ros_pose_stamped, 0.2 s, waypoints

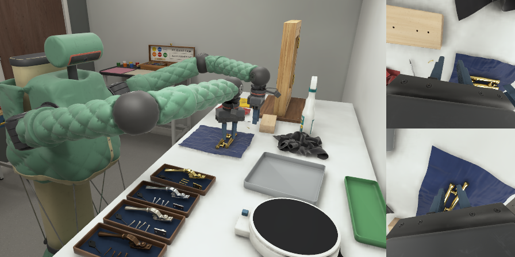R 681 220 62, -1 0 -100, -76 -65 0, 29. L 736 433 70, 0 0 -100, 5 -100 0, 31. Base. Camera 1042 -834 558, -41 82 -39, 89 45 0
right_pose: {position: {x: 0.6805, y: 0.2196, z: 0.0616}, orientation: {x: 0.908, y: -0.420, z: -0.004, w: 0.001}}
right_gripper: {position: 0.0292}
left_pose: {position: {x: 0.7361, y: 0.4328, z: 0.0704}, orientation: {x: 1.000, y: 0.025, z: -0.002, w: 0.000}}
left_gripper: {position: 0.0312}
base: {forward: 0.0000, left: 0.0000, turn_left: 0.000}

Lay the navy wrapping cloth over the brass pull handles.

right_pose: {position: {x: 0.6928, y: 0.2094, z: 0.0619}, orientation: {x: 0.938, y: -0.347, z: -0.002, w: -0.002}}
left_pose: {position: {x: 0.7355, y: 0.4284, z: 0.0684}, orientation: {x: 1.000, y: 0.024, z: -0.002, w: 0.001}}
